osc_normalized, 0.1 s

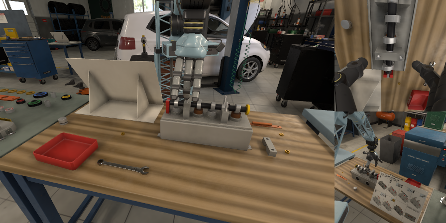R 688 -134 199, 0 -1 -100, 92 -39 0, 98, tips 0 -62 176, 30 122 160, 0 59 178, -30 124 157. Base. Camera 1221 -312 394, -87 16 -47, 18 98 0

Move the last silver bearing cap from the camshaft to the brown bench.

[0.001, -0.002, -0.051, 0.000, 0.000, 0.000, -0.29, 0.000, 0.000, 0.000, 0.000, 0.000, 0.000, 0.000, 0.000, 0.000, 0.000, 0.000, 0.000, 0.000, 0.000, 0.000]
